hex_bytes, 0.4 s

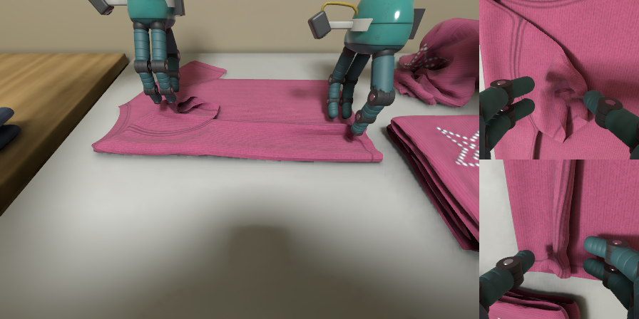R 169 188 254, 0 96 -27, 1 27 96, 45, tips 0 -31 145, 12 31 146, -12 31 147. L -121 177 318, 0 97 -25, 0 25 97, 45, tips 0 32 145, 12 -31 147, -12 -31 147. Base. Head 0 49. Camera 227, 0 75 66, 100 0 0

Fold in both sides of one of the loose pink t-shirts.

7F880C7EF800800800A4B8008008008008008008008008008008207A97E480781CA38800800800800800800800800800800800800800800
